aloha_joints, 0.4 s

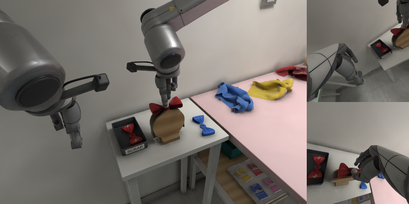R joints 125 43 -112 101 -91 75 -68, 600 -97 176, -1 -1 -100, 82 -58 0, 24, tips 15 30 134, 26 71 135, 7 71 136, -11 43 71. L joints 101 82 -74 126 -97 75 -113, 506 188 237, 0 0 -100, -100 7 0, 19, tips 16 -26 122, 17 -75 123, 7 -47 80, -11 -43 71. Torso joints 575. Base. Camera 145 166 520, 75 -36 -56, -48 -88 -7
[1.768, 1.423, -1.286, 2.204, -1.691, 1.316, -1.969, 0.18, 0.016, -0.026, 0.122, 0.017, -0.075, 0.123, 0.007, -0.047, 0.080, -0.011, -0.043, 0.071, 2.188, 0.759, -1.963, 1.768, -1.582, 1.315, -1.181, 0.24, 0.015, 0.030, 0.134, 0.026, 0.071, 0.135, 0.007, 0.071, 0.136, -0.011, 0.043, 0.071, 0.575, 0.000, 0.000, 0.000]

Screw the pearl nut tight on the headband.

[1.766, 1.425, -1.287, 2.204, -1.693, 1.314, -1.971, 0.18, 0.016, -0.026, 0.122, 0.017, -0.075, 0.123, 0.007, -0.047, 0.080, -0.011, -0.044, 0.071, 2.094, 0.998, -1.892, 1.900, -1.721, 0.896, -1.889, 0.17, 0.016, 0.034, 0.134, 0.026, 0.068, 0.135, 0.007, 0.066, 0.136, -0.011, 0.044, 0.070, 0.575, 0.000, 0.000, 0.000]
